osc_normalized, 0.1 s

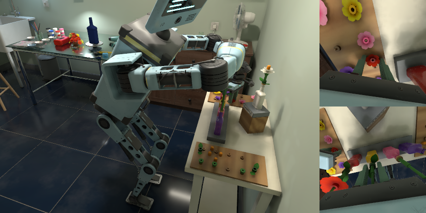R 452 38 955, 1 -2 -100, -1 -100 2, 26. L 510 224 804, 0 0 -100, -49 -87 0, 38. Base. Camera 429 -973 1479, -25 80 -55, 95 31 1

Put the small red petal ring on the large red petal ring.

[0.000, 0.000, 0.038, 0.000, 0.000, 0.000, 0.52, 0.000, 0.000, 0.037, 0.000, 0.000, 0.000, 0.38, 0.000, 0.000, 0.000]
